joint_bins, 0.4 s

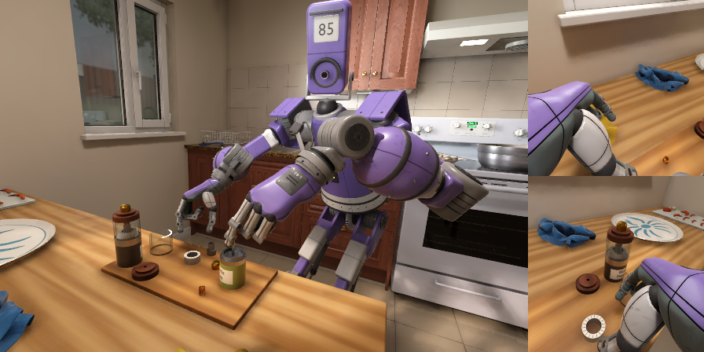R joints 84 22 -62 103 16 -94 106, 595 -26 89, 27 33 -91, 78 -62 0, 38, tips 15 10 124, 15 83 126, 6 44 75, -10 40 66. L joints 81 51 -33 96 62 -68 49, 626 243 185, 10 -49 -87, -98 -21 0, 47, tips 15 -4 124, 15 -89 125, 6 -44 74, -10 -40 66. Torso joints 372. Base. Camera 871 561 368, -64 -74 -21, -76 65 3

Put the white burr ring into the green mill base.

126 128 127 130 124 123 133 102 128 128 128 128 128 128 128 128 128 128 128 128 128 125 127 119 132 133 115 125 128 128 128 128 128 128 128 128 128 128 128 128 128 128 128 128
